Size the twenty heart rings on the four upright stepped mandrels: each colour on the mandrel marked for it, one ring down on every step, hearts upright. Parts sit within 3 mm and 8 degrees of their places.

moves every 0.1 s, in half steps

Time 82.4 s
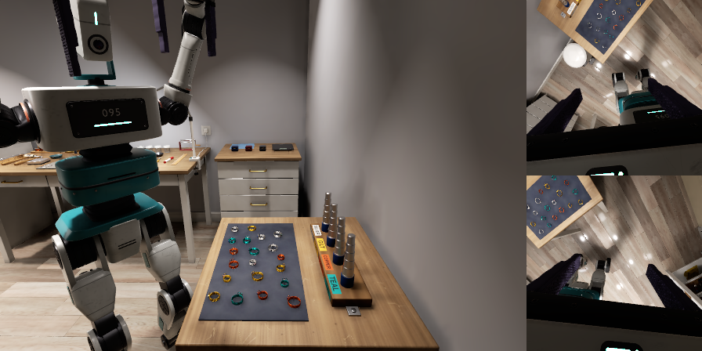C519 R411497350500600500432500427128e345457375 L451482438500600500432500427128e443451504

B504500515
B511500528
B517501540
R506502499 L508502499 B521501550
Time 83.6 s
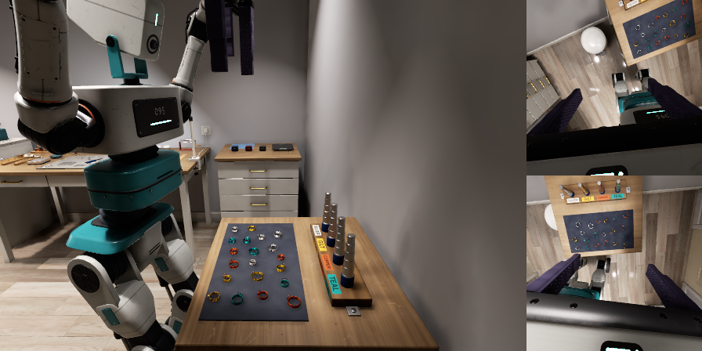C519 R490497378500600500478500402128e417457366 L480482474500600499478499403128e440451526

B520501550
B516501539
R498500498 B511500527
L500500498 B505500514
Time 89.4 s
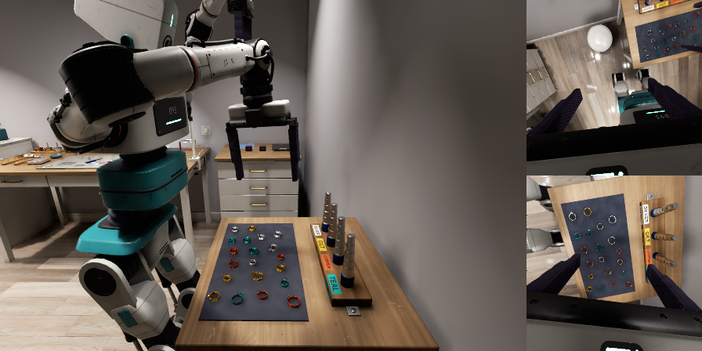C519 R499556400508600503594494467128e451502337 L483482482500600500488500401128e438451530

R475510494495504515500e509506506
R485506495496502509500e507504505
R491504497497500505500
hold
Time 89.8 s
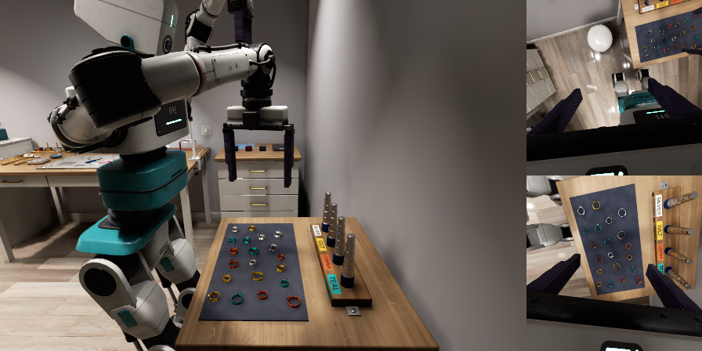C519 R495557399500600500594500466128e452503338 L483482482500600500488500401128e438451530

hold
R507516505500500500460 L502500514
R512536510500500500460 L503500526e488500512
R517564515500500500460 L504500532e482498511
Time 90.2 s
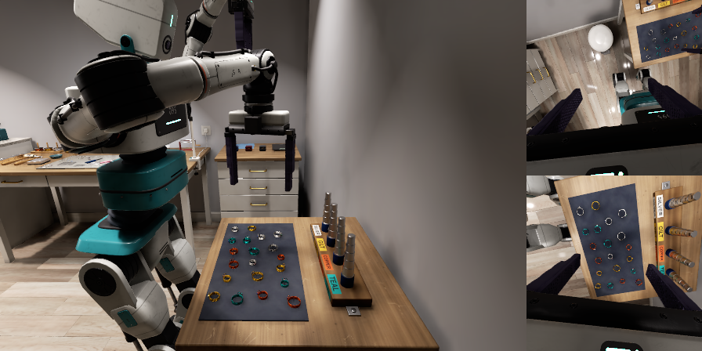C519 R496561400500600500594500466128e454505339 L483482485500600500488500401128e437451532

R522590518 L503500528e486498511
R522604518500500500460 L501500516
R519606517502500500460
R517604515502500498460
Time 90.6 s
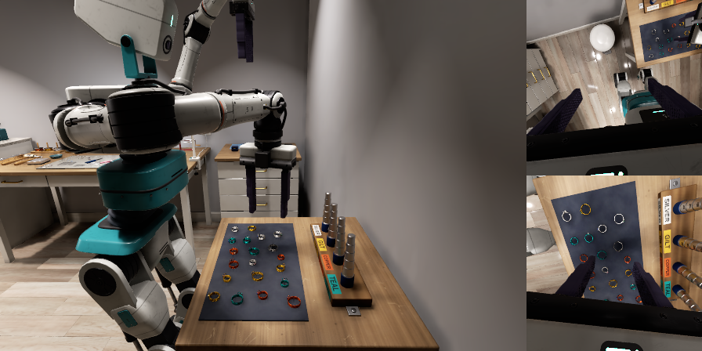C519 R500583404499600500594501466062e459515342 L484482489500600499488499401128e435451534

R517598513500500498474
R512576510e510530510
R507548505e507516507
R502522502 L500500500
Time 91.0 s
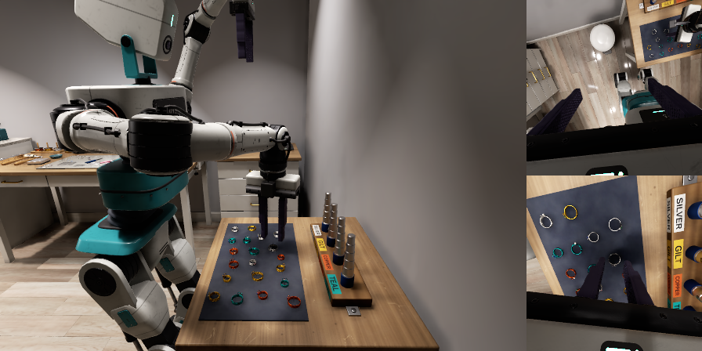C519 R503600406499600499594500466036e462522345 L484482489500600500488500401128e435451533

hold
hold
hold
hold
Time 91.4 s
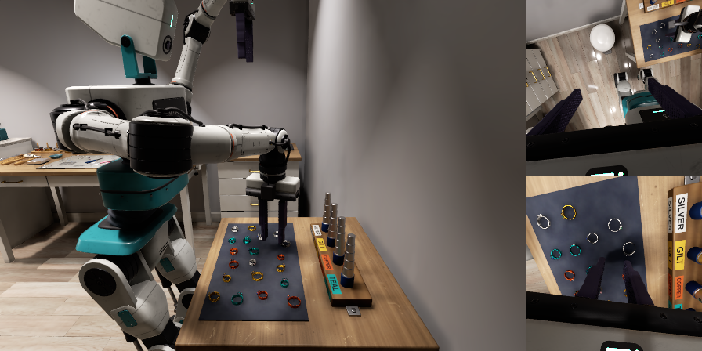C519 R503601406500600500594500466036e461522345 L484482489500600500488500401128e435451533

R514498508500504500500
R527496515500510500500
R530500517500512500500
R527502513500510500500
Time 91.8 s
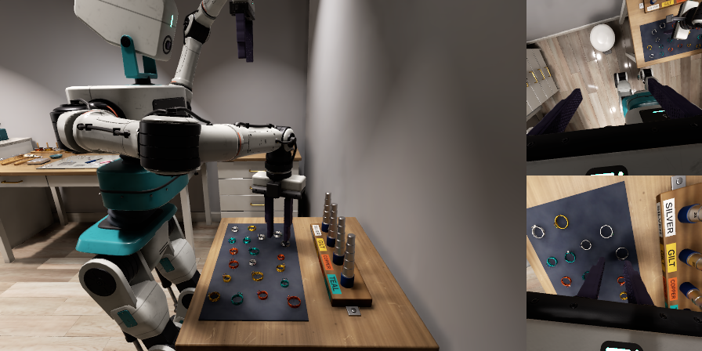C519 R507600408500600500592500461036e464523349 L484482489500600500488500401128e435451533

R516502509502506500500
hold
hold
hold
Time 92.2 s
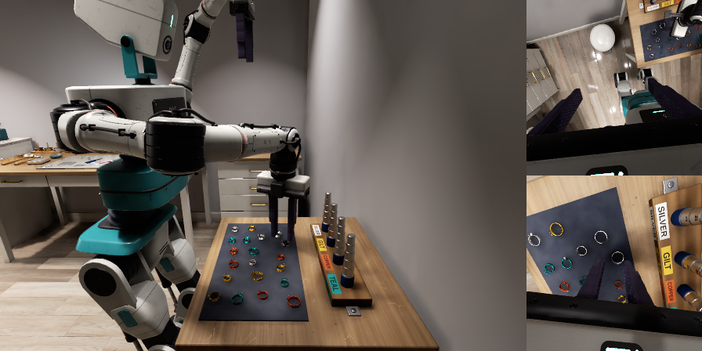C519 R510600410500600501591501458036e465523350 L484482489500600500488500401128e435451533

R504498501
R509498504498502500500
R511500506
R511502504500502500500
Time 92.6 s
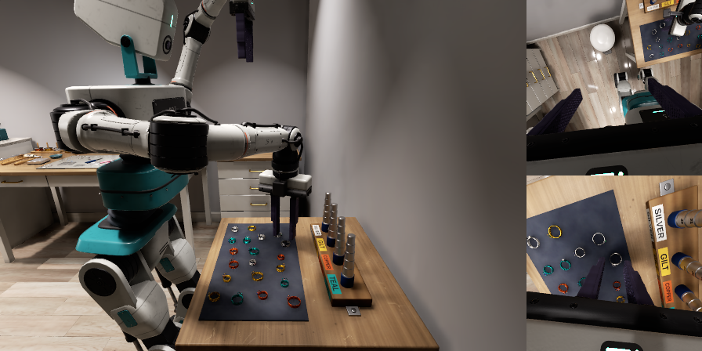C519 R511600411500600500590500457036e466523352 L484482489500600500488500401128e435451533

R505502503
hold
hold
hold
R500516500
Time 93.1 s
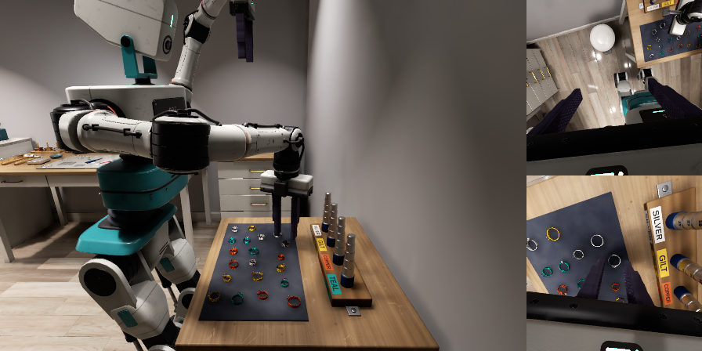C519 R512601411500600500590500457036e466523352 L484482489500600500488500401128e435451533

R500530500500498498500
R500532500
R500524500500498500464
R502514500
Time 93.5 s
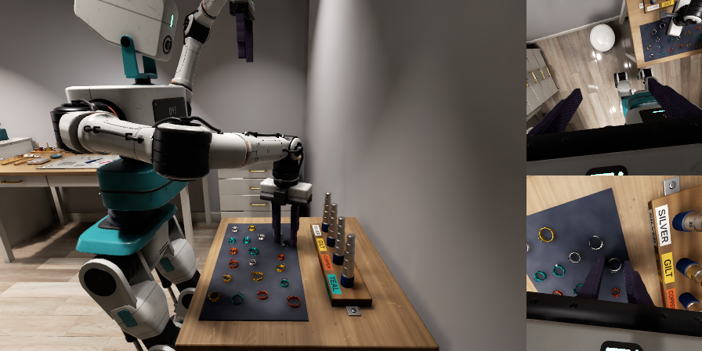C519 R512607411500600500591500458036e467526353 L484482489500600500488500401128e435451533

R500504500
hold
hold
hold
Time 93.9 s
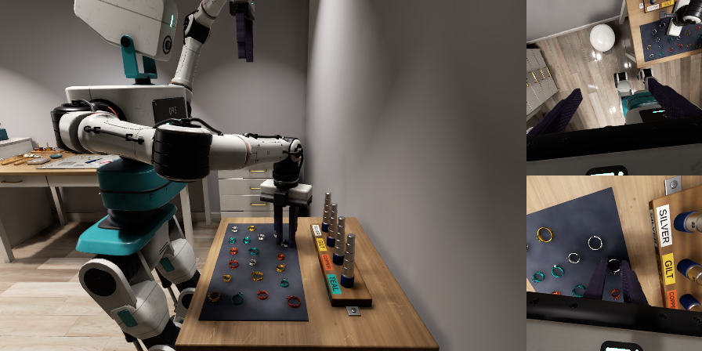C519 R512607411500600500591500458025e467527353 L484482489500600500488500401128e435451533

R500496500
R500482500500502500500
R502462500500510500500e500478498
R509432503500532500500e502460502 Le498498502
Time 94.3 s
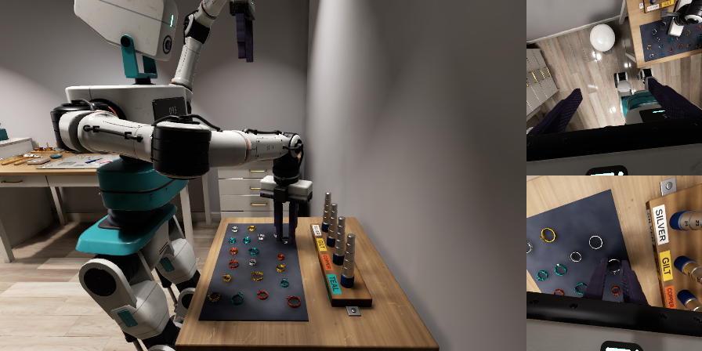C519 R512604411500600500590500456025e466524352 L484482489500600500488500401128e435450534

R516408507500554500500e506450511
R528400511500564502500
R542402517500566502500
R559414522500568500500
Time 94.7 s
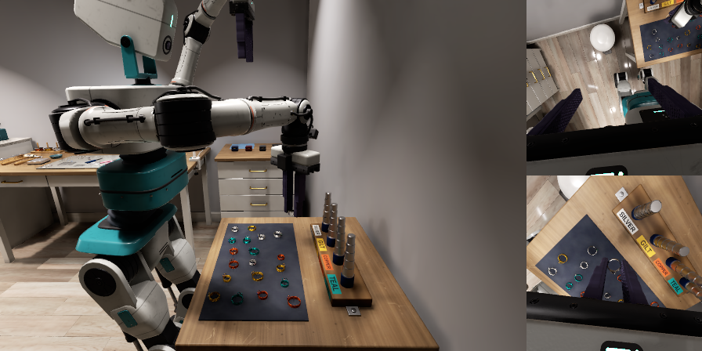C519 R518582413500600500560500420025e469514357 L484482489500600500488500401128e435451533

R572428528500568500500
R581452530500564500500
R587474531498560498500
R572494526500548498500
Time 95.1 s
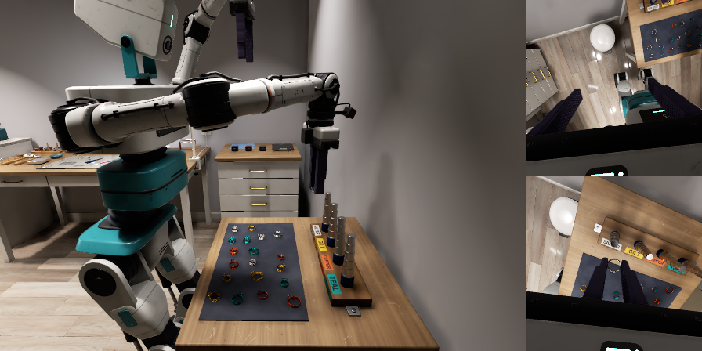C519 R535570420498600500514500401025e475510377 L484482489500600500488500401128e435451533

R550506517499532496500
R530510507499516496500
hold
R502502500500500498500
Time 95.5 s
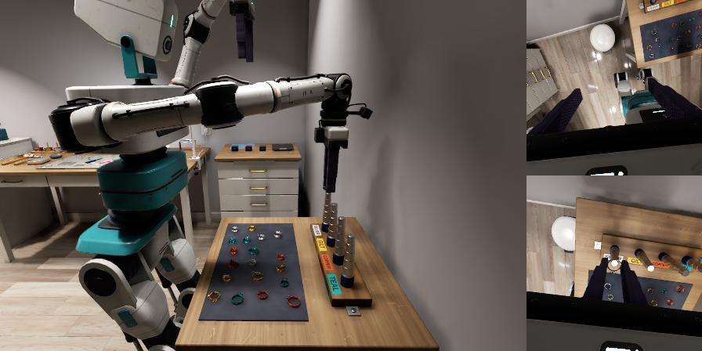C519 R542571422500600500498500400025e477511387 L484482489500600500488500401128e435451533

hold
hold
R500518498
R500536498e503510495
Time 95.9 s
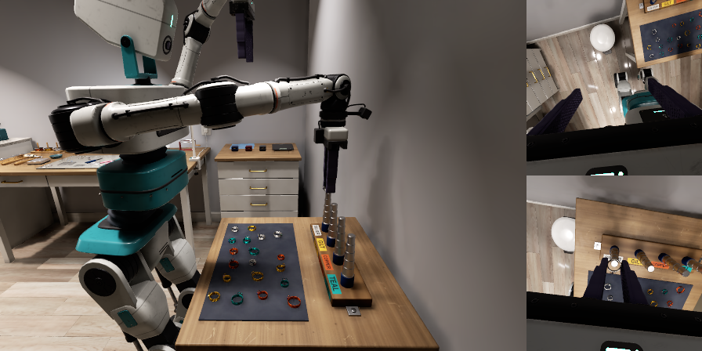C519 R542571422500600500499500400025e477512386 L484482489500600500488500401128e435451533

R502554498
R500564500
R500566500
R500560500
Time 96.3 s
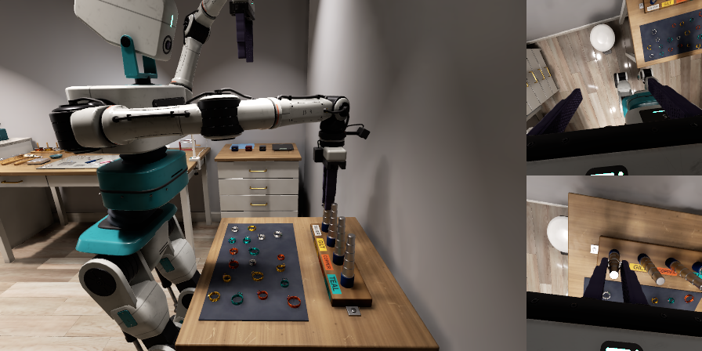C519 R542584422500600500498500400025e477518385 L484482489500600500488500401128e435451533

R500548500
R500536500
R500526500
R500518500500500500511
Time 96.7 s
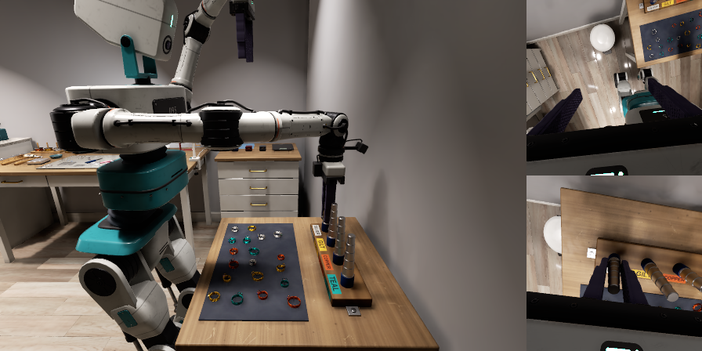C519 R542594422500600500499500400025e477522384 L484482489500600500488500401128e435451533

hold
R500502500
hold
hold
hold
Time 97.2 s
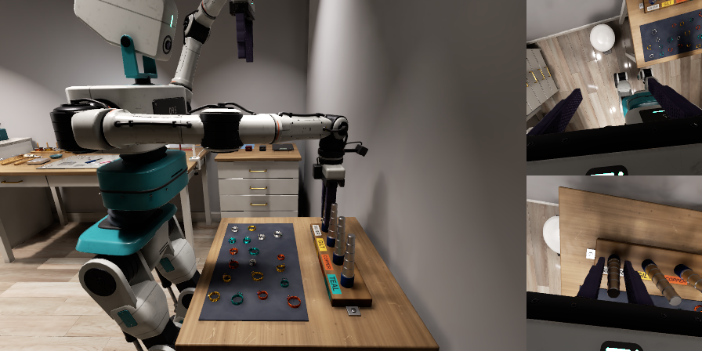C519 R542596422500600500498500400036e477523385 L484482489500600500488500401128e435451533

R490498500
R474498501
R451496501e492484445 Le498500500
R433494502500494500497
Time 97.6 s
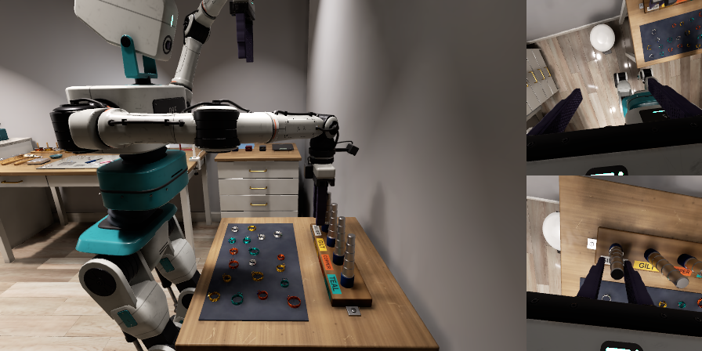C519 R534595422501600500499500400036e476521377 L484482489500600499488499401128e435451533

R437496501500462502500
R453500500500428502500
R466504502500410502500e494500479
R468504502500404502500e495500483
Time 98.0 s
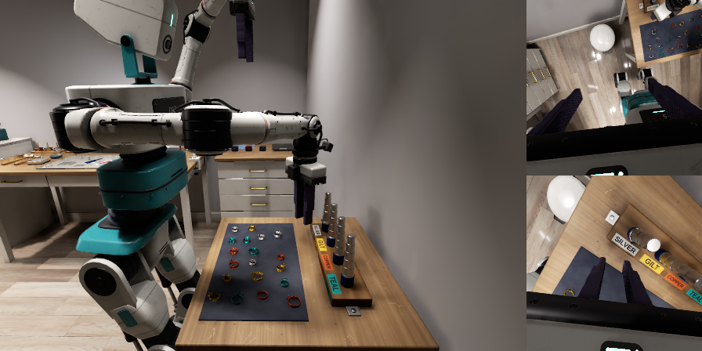C519 R525595423500600500552500415033e474520368 L484482489500600499488499401128e435450533

R468502502500404500500e495500483
R470504501500404500500e495500485
R472506501498404500500e496500489
R470508501498404500500e496502489
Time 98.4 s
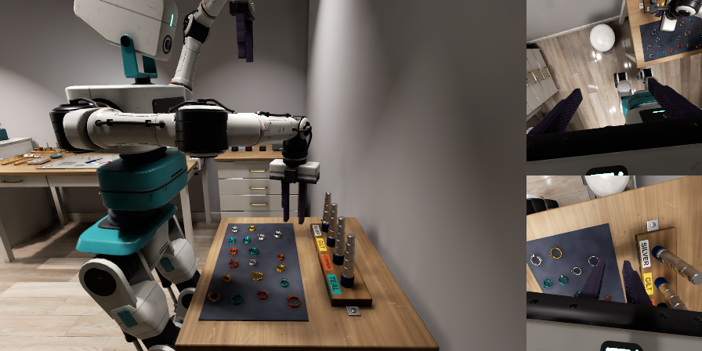C519 R518596423501600500596499472033e472520364 L484482489500600500488500401128e435450533

R470508501500404500500
R470510501500404502500
R470512503500402502500
R474512503500404500500e496504489
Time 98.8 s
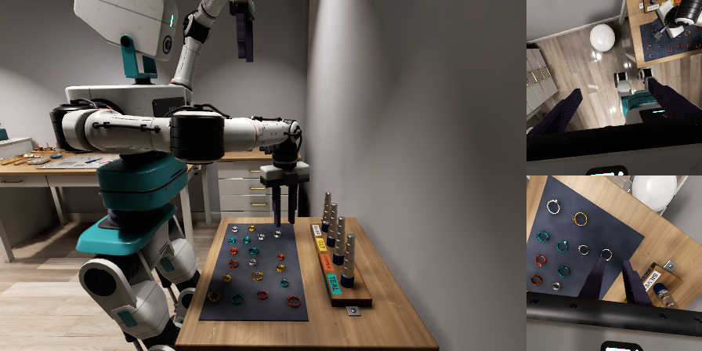C519 R511598423500600500589500545033e471522361 L484482489500600500488500401128e435450533

R476510500500414500500e496498491
R478510502500426500500
R484508501500448500500
R492506499500470500500
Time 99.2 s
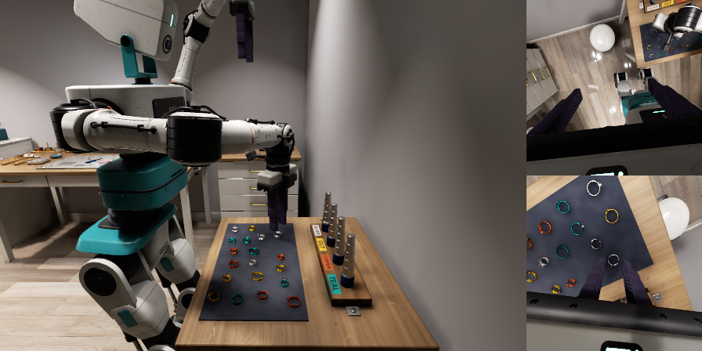C519 R507600424500600500560500580033e470522359 L484482489500600500488500401128e435450533

R498502500500486500500
hold
hold
hold
R500516498500502500500
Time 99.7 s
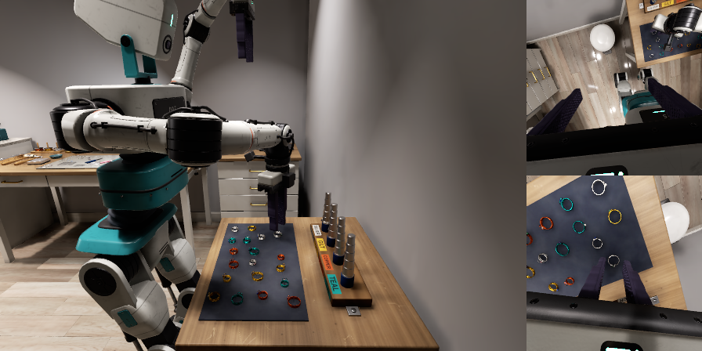C519 R507600424500600500555500584033e470523359 L484482489500600500488500401128e435450533

R500532498500504500500
R500532500
R498524500500500500467
R500512500500500500500
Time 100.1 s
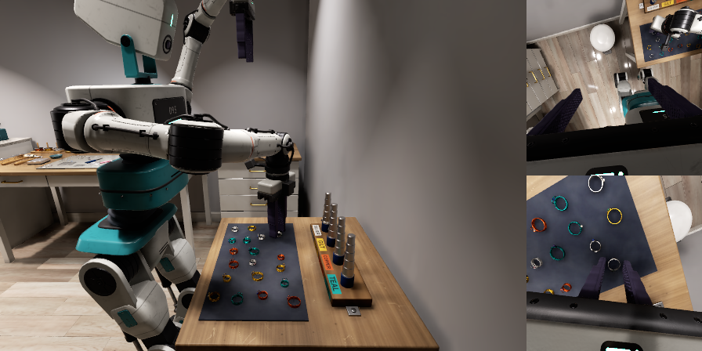C519 R507606424500600500556500583033e470526359 L484482489500600500488500401128e435450533

R500504500
hold
R500498500
R500488500
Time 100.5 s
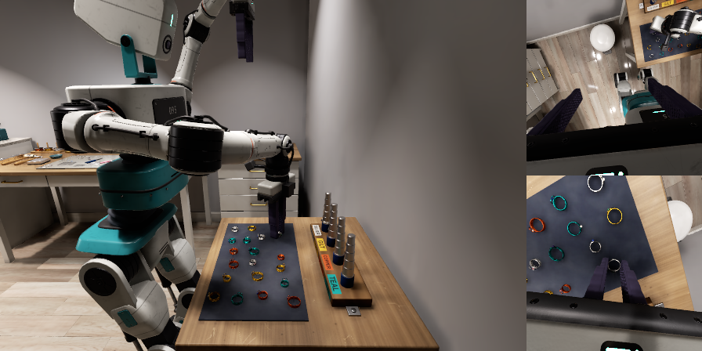C519 R507607423500600500556500583023e470526359 L484482489500600500488500401128e435450533

R500476500500506500500
R502460500500530500500e499476496
R506446499500556500500e500468502
R514438499500580502500e501468504
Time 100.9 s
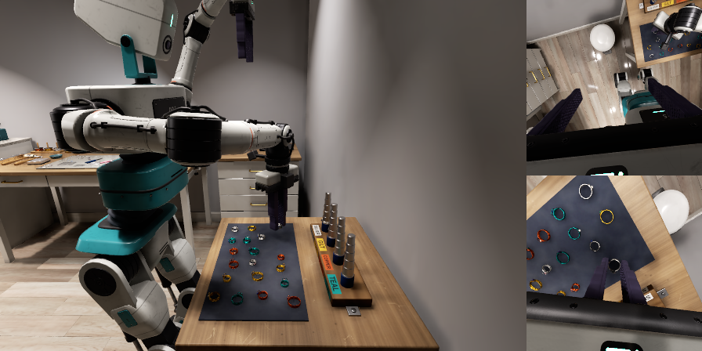C519 R507600423500600500569500573023e470522359 L484482489500600500488500401128e435450533

R520434498500594502500e504470509
R528434499500598500500e504466513
R536438499500598500500e505468517
R545444500500600500500e509472527
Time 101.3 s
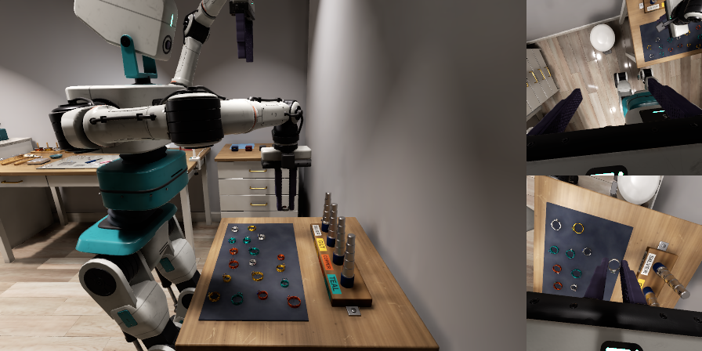C519 R514584423500600500600500501023e471515361 L484482489500600500488500401128e435450533

R549448499498600500500e510474533
R555452498500598500500e511474537
R560460497500598500500e509476541
R564470496500600500500
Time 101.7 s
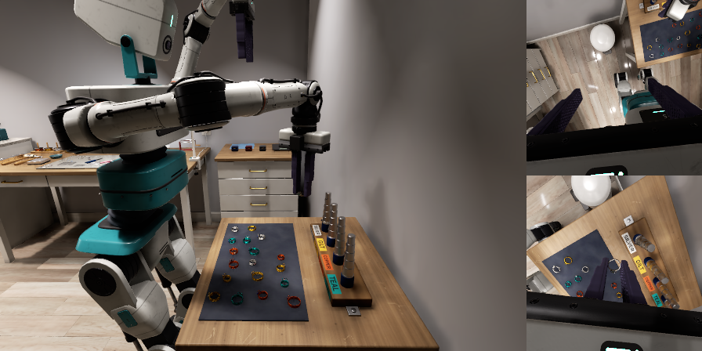C519 R526574423499600500573501431023e473509370 L484482489500600500488500401128e435450533

R566478496500598498500
R563488499500588498500
R557498498500576498500
R540504499498554498500
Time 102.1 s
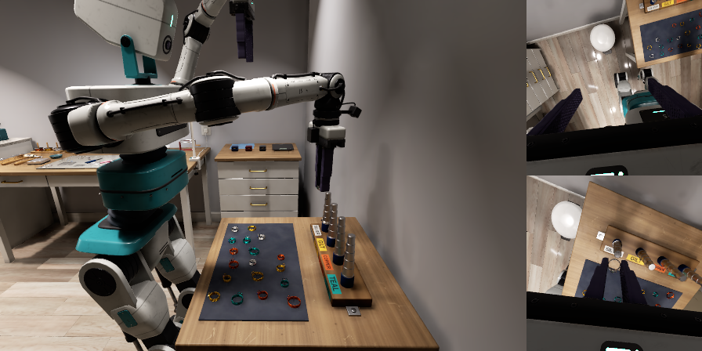C519 R539571422499600501513501401023e476509382 L484482489500600500488500401128e435450533

R524504498498532498500
R512502498500514498500
hold
hold
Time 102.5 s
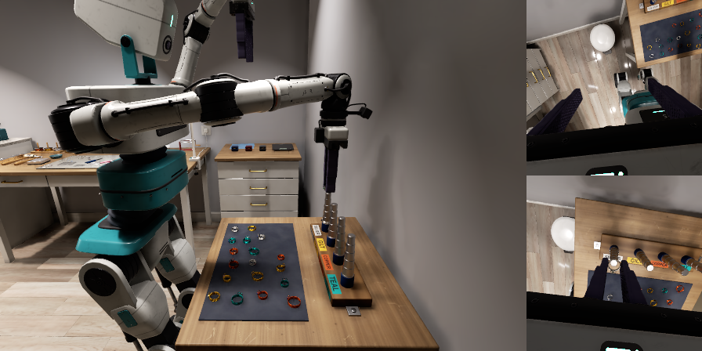C519 R542571422500600500498500400023e476510386 L484482489500600500488500401128e435450533

hold
R500516500
R500532500
R500548500e503516495
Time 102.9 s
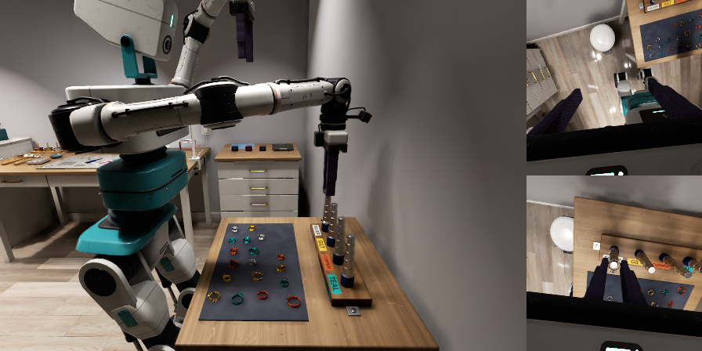C519 R542575422500600500498500400023e477512386 L484482489500600500488500401128e435450533

R500554500
R500552500
R500544500
R500536500
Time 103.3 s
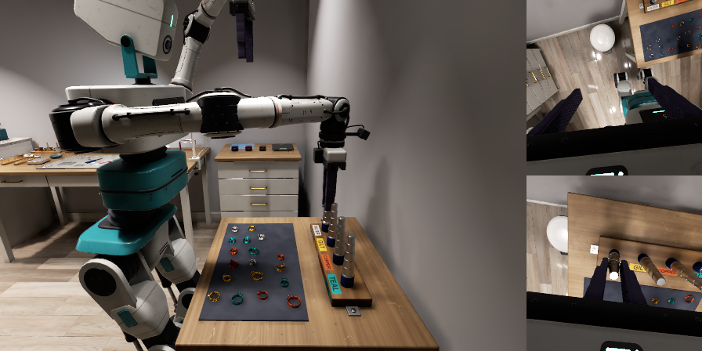C519 R542586422500600500498500400023e477517385 L484482489500600500488500401128e435450533

R500528500
R500522500
R500516500500500500511
hold
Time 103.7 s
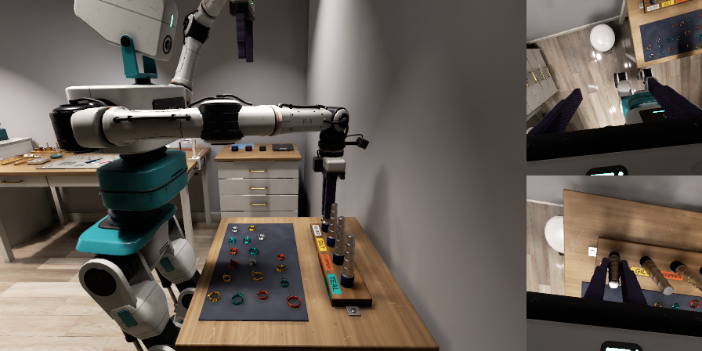C519 R542591422500600500498500400023e477519385 L484482489500600500488500401128e435450533

hold
R500500500
hold
hold
R484498501
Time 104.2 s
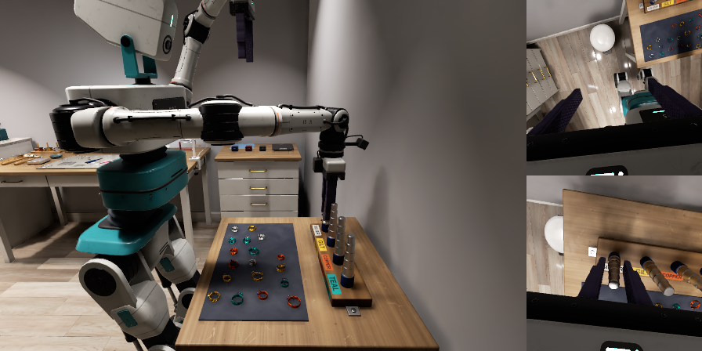C519 R542591422500600500498500400034e477519385 L484482489500600500488500401128e435450533

R462496501500502500500
R431496502500510500497e485482428
R404498507500520500500e479476420
R392504511500542502500e477482429
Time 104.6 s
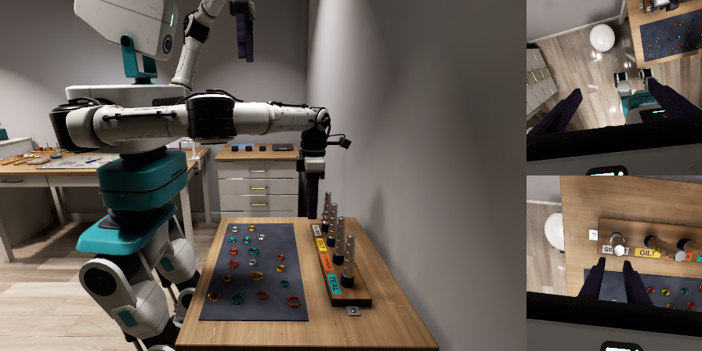C519 R528591423501600500491500400034e474516370 L484482489500600499488499401128e435450533

R391510514501562504500e480488447
R391514516501570504500e482490458
R389516518500570502500e486494470
R391520518500570502500e490498477
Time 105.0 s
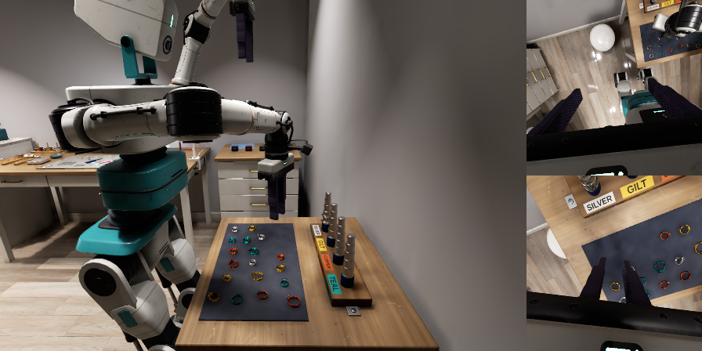C519 R504593426501600499444500417031e470513360 L484482489500600499488499401128e435451533

R393522517501572504500e494498487
R396524519501570504500e497500492
R402526518500566502500e499502496
R425520514500550502500
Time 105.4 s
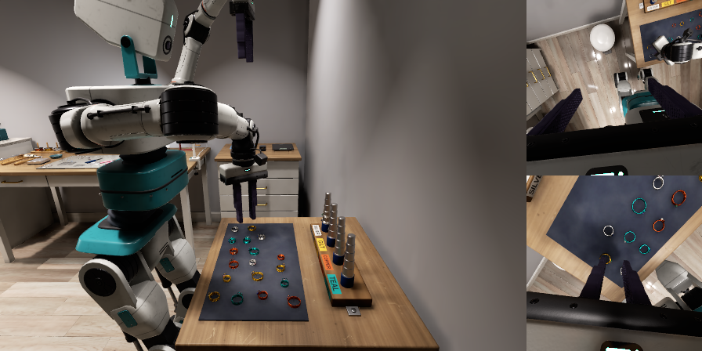C519 R481599430501600500410501456031e469513359 L484482489500600500488500401128e435451533

R451514509500534502500
R476508504
R492504501500504502500
hold
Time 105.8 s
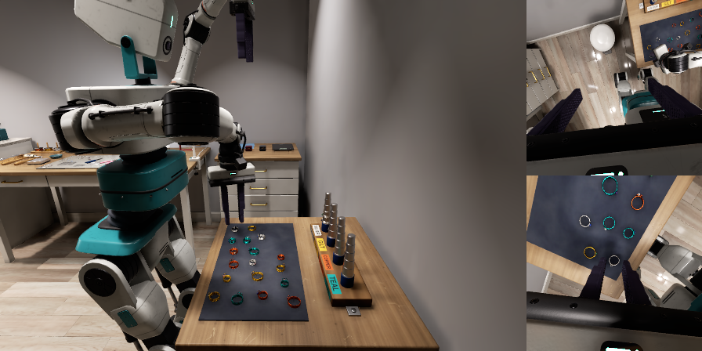C519 R474600431500600500404500471031e470514359 L484482489500600500488500401128e435451533

hold
R502516500
R502530498
R500532498
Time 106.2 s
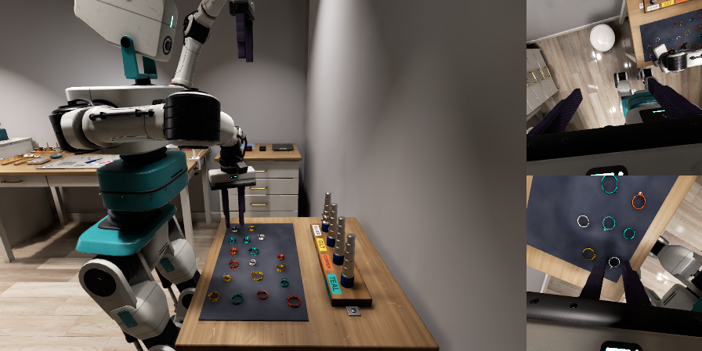C519 R475603431500600500404500471031e470516359 L484482489500600500488500401128e435451533

R500524500500500500469
R500512502
R500504500
hold
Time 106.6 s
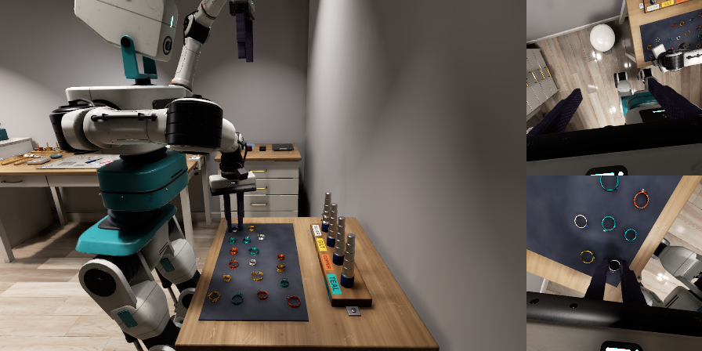C519 R475607431500600500404500471022e470518360 L484482489500600500488500401128e435451533

hold
hold
R500498500
R500488500
R502474500502498500500
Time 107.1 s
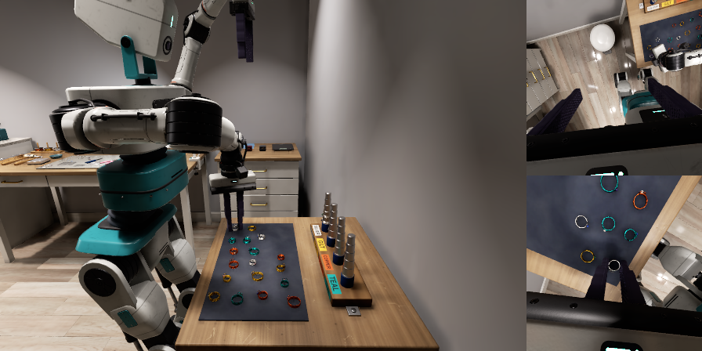C519 R475605431500600500404500470021e470518360 L484482489500600500488500401128e435451533

R510452500502482500500
R524434498500462500500
R548426493498448500500
R569426489498440500500e493462497
